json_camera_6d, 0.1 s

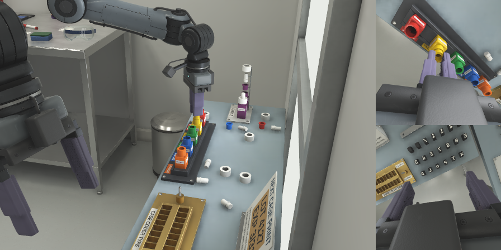R -162 94 497, 29 91 28, -49 39 -78, 94. L 25 -43 1141, 0 89 46, 33 43 -84, 13. Base. Camera 586, 1 -89 -46
{"right": {"position": [-0.162, 0.094, 0.497], "rotation": [0.822, -0.088, -0.562, -0.489, 0.395, -0.778], "gripper": 0.094}, "left": {"position": [0.025, -0.043, 1.141], "rotation": [0.945, -0.145, 0.293, 0.326, 0.432, -0.841], "gripper": 0.013}, "base": [0.000, 0.000, 0.000]}

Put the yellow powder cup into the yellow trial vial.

{"right": {"position": [-0.162, 0.094, 0.497], "rotation": [0.822, -0.088, -0.562, -0.489, 0.395, -0.778], "gripper": 0.094}, "left": {"position": [0.024, -0.035, 1.145], "rotation": [0.945, -0.144, 0.293, 0.326, 0.432, -0.841], "gripper": 0.013}, "base": [0.000, 0.000, 0.000]}
